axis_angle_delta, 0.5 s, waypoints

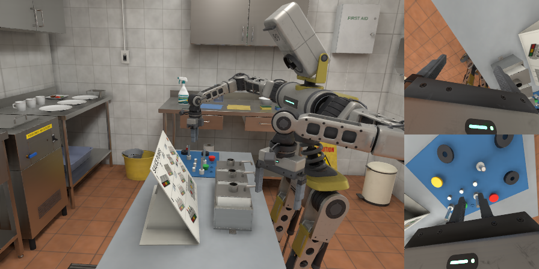R 423 -421 144, 0 0 -100, -48 -88 0, 30. L 310 380 233, 1 0 -100, 55 -84 0, 110. Base. Camera 629 1033 607, -16 -94 -29, -99 16 2

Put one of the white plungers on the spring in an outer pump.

right position: 2.3 -5.8 -0.8; rotation: -0.32 -0.62 -0.72 0.7
left position: 0.0 0.0 0.0
base: 0.0 0.0 0.0
